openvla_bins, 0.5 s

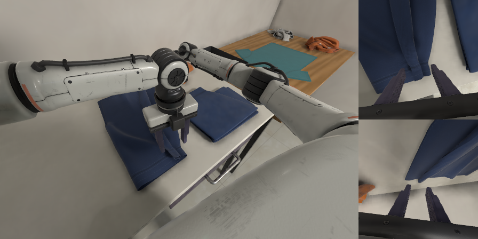R -151 -218 722, -71 15 68, -63 31 -72, 39. L -20 76 466, 0 66 75, 89 -34 30, 66. Base. Head -29 49. Camera 1282, 0 -66 -75

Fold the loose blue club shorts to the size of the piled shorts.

119 131 117 128 128 128 59 101 119 129 130 175 180 156 128 128 128 128 128
